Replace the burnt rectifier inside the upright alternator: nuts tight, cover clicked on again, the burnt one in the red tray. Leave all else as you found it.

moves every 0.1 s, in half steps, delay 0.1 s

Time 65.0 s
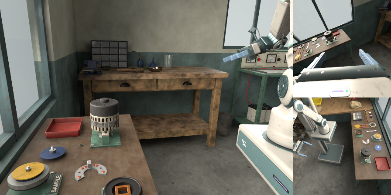C516 R598523498409542503511517598110e623447430

hold
B505500500
B518500500
B534500500
B547500499
B553500499
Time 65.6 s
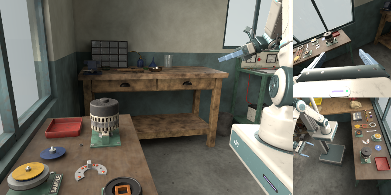C516 R586523498409541503511517598110e611447430

B552500499
B543500499
B528500499
hold
hold
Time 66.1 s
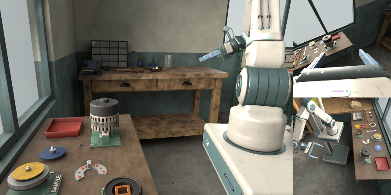C516 R567523499409542503511517598110e593447431

hold
hold
hold
hold
hold
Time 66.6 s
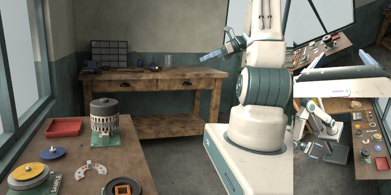C516 R569523499409542503511517598110e594447431

E488500
E462500
E433500
E415500
E421500
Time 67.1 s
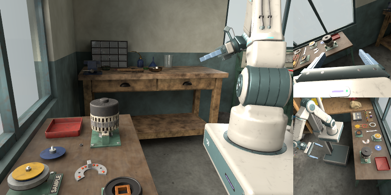C516 R569523499409542503511517598110e593447431

E447500
hold
hold
hold
hold
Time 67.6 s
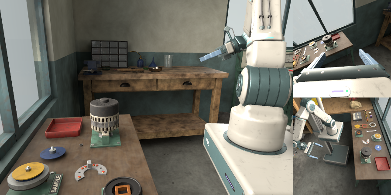C516 R569523499409542503511517598110e593447431

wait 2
R471506488502500499460
R437514474504498495460
R409520460504498492460
R396524456503498491484
R391526455504498492500
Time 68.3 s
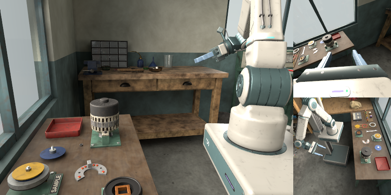C516 R558525494410544503511514598065e589444426

R390528453504498492500
R390528453502498492500
R389526451503498491500
R389526451504498492500
R390526453504498492500
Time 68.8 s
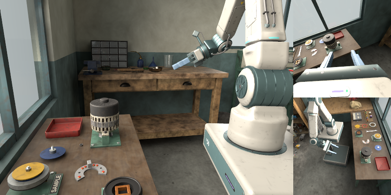C516 R529532482414551503510511599058e580440418

R391528455502498492500
R390528453503498491500
R390528453504496492500
R391528452504496492500e472506509
R391530455504498492500
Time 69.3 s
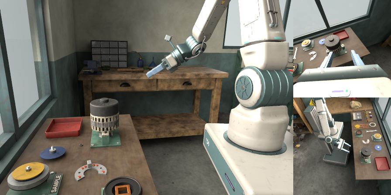C516 R501540470418557503508506599058e572440415

R391530455504498492500
R391530452504498492500
R396530456503498493500
R415528465504498495500
R437526474504498495500
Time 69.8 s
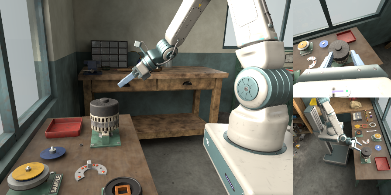C516 R473548458422563503506502600058e561443419

R467516486
hold
R501500502
hold
R497502499
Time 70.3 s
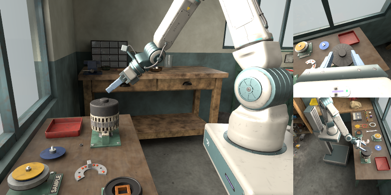C516 R464551455424564504505500600058e556445422

R478514500
R460530500
R462542501501498502500
R477542501
R493536500
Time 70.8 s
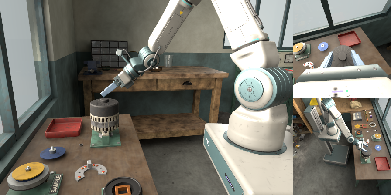C516 R458557455423564503504500600058e550449426

R498530501
R501518502
hold
hold
hold
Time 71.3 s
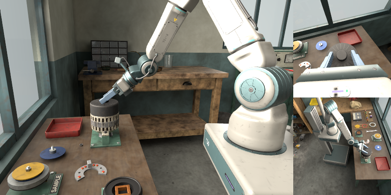C516 R457563455423564503504500600058e546452429

R500500500500500500460
R500500500500500500460
R500500500500500500463
hold
R500498500
R500480500
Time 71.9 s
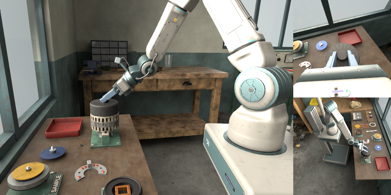C516 R457563455423564503504500600034e546452429

R500458500
R501434502e541472478
R503438505e541476482
R502442528
R505446554
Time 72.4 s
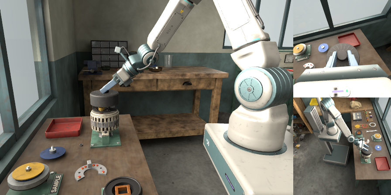C516 R457551456423564504504500600034e552448425

R509462585
R511480608
R511510615499500498500
R510534613
R509562600
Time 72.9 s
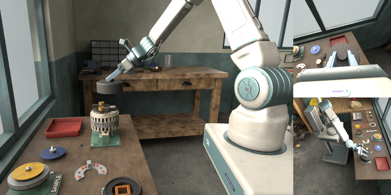C516 R460548483423564503504500600034e554453435

R509582585
R507600565501502502500
R504610550
R500614533e495580573
R501612523502502499500
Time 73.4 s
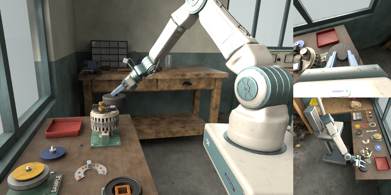C516 R461571498423564503505500600034e550467451

R502596511
R502576506500502500500
R500554500
R500536500
R500516500
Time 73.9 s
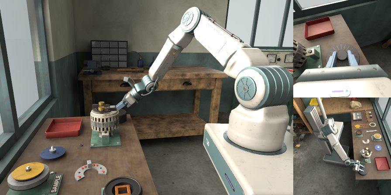C516 R461592500423564504506500600034e549485464

hold
hold
R502504499
R502506499
R502508499
R500500500500500500500
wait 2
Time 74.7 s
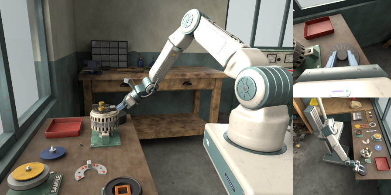C516 R461592500423563504506500600034e550485465

hold
hold
hold
R502500499499500498524
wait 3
R500494500
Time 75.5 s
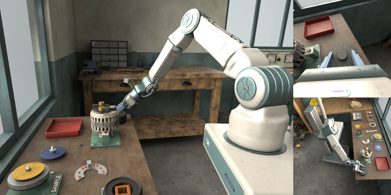C516 R462592500423564504506500600058e549485464

R500478500502502499500
R500458500501504494500
R499444496499510484500
R499440488495518474500
R497440478493524468500
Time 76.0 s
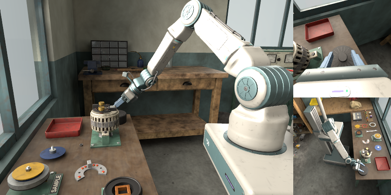C516 R462582500430571509513500599058e546474455

R496442472492526467500
R493444464491526465500
R491448453491526465500
R489452443487528463500
R486456432485530462500
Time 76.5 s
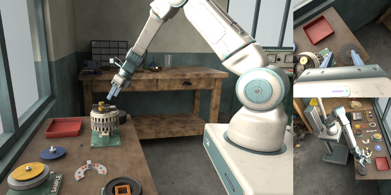C516 R460568490457589515535501594058e526461424

R484464422482532459500
R483470413481534460500
R484480410479534461500
R485490416479530464500
R486502432481524472500
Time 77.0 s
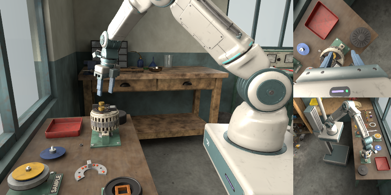C516 R456560471489599508559500581058e514464405

R490508452485518481500
R495508474
R499502491496502498500
hold
hold
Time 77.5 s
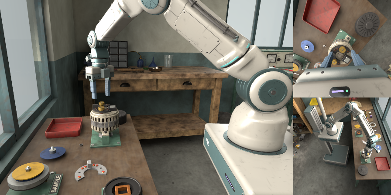C516 R454561462501600500567499574058e508469401

R499520503500500500475
R499540506
R499544506
R499532503
R502518499
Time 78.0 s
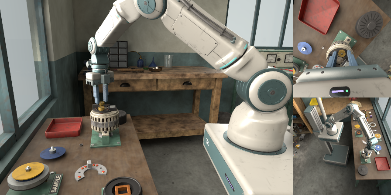C516 R454569463501600500567499574033e506473402

hold
hold
hold
R498498501500492500467
R498496501498478501500
R499498503500440500500
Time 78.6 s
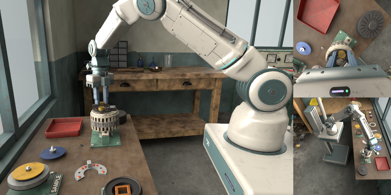C516 R454570463501600500565499576023e505473402

R501498502501400502500
R501498502501378502500
R501498502498374501500
R501498502498374501500
R499498503498374501500
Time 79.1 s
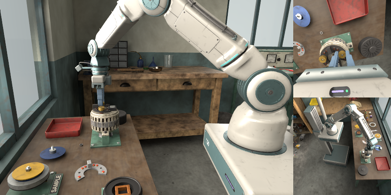C516 R454570463501600500488500599022e509470408

R501498504498374501500
R501498504501374502500
R501498504501374502500
R499498506500376500500
R499498506501376502500
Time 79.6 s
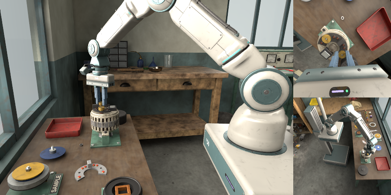C516 R454570462501600500405501532022e514468416

R499498506501374502500
R499498506501374502500
R499500506499374503500
R497500507499374503500e525502541
R497500507501374502500
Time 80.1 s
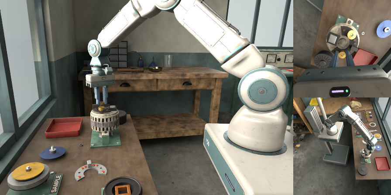C516 R454570462501600500430501429022e519467423

R497500507501374502500
R496500505499374503500
R498500504499374503500
R498500504499374503500
R498500504500374500500
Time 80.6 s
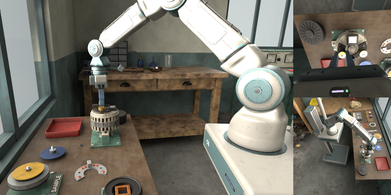C516 R454570463501600500544499410022e526468434

R498500504500374500500
R498500504500376500500
R499500503498376501500e521516539
R499502503498374501500
R499502503498374501500
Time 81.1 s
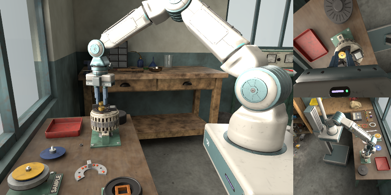C516 R454570463501600500600499500022e530472443

R501502502500374500500
R501502502500374500500
R501502502500374500500
R501502502498382501500
R501502502498424501500e512520526
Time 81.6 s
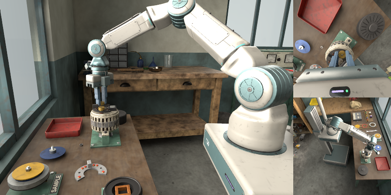C516 R454570462501600500543500590022e534477450

R502502503500470500500
hold
hold
R501502502500514500511
R503502501500534500500
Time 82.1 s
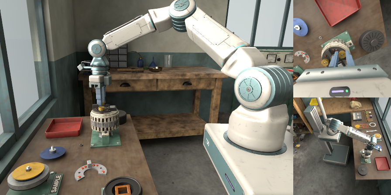C516 R454570462501600500521500598022e534478452

R503502501500570500500
R501500497500604500500
R499498498500622500500
R500500500500626500500
R500500500500626500500
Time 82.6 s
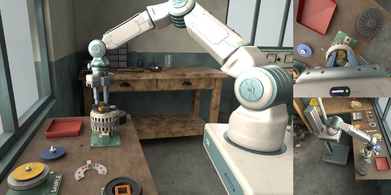C516 R454570463501600500578500563033e532474447

R499500498500626500500
R499498498500626500500
R500498500500626500500e484488472
R501500502499624498500
R501500502499624498500
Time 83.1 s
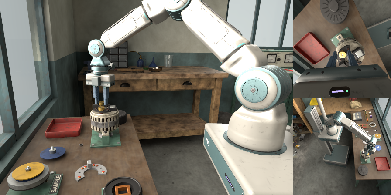C516 R454570463500600500590500457033e528470438

R500500500502626499500
R499498498502626499500
R500500500500626500500
R500500500500626500500
R502500499500624500500
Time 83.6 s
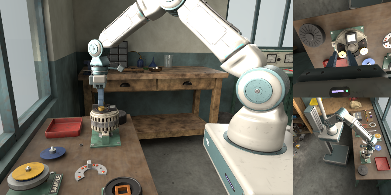C516 R454570463500600500489500401033e522467428

R499498498500624500500
R500500500499626498500
R500500500499626498500
R500500500500626500500
R500500500500624500500
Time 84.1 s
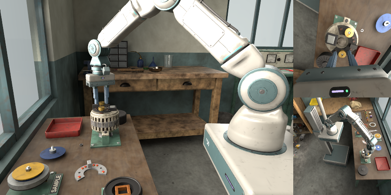C516 R454570463501600500406501467033e517467420

R500500500500624500500e483504475
R500500500499626498500
R501500502500626500500
R500500500500626500500
R500500500499626498500
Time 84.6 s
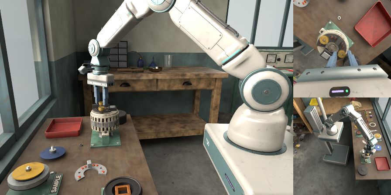C516 R454570463500600500429500570033e512468412

R500500500499626498500
R500500500502624499500
R500500500502624499500
R500500500499626498500
R500500500499618498500
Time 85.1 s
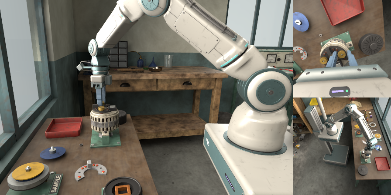C516 R454569463500600500532500595033e506472404

R500500500500576500500
hold
R500500500500504500500
hold
R500500500500498500467
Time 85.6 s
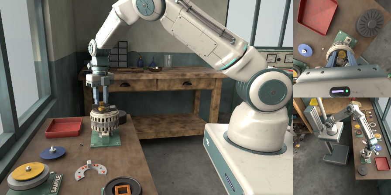C516 R454569463500600500570500571033e505473402

R502498499500488500500
R502498499500472500500
R502498499500434500500
R502498499500396500500
R502498499501376502500
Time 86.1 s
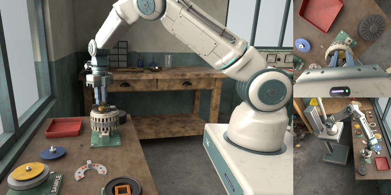C516 R454569463501600500544500590022e507472404

R503498501501374502500
R503498501500374500500
R503498501500374500500
R504498502500374500500
R502498503500374500500
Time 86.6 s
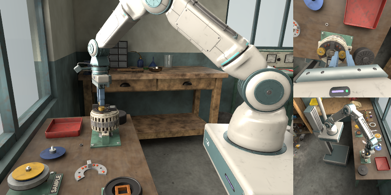C516 R454569462501600500447500585022e511469410

R502498503500374500500
R502498503501374502500
R501498504501374502500
R501498504501374502500
R501500504501374502500
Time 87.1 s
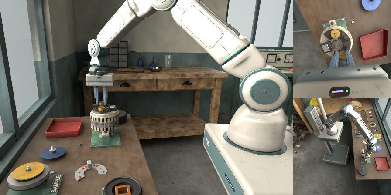C516 R454570462501600500402501478022e517467419

R499500503500374500500
R498500504500374500500
R498500504498374501500
R498500504499374503500
R497500502499374503500
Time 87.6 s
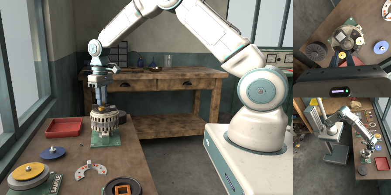C516 R455570462501600500466500406022e521467426

R498500501501374502500
R498500501500374500500
R498500501500374500500
R497500499498374501500e522512541
R499500498498374501500
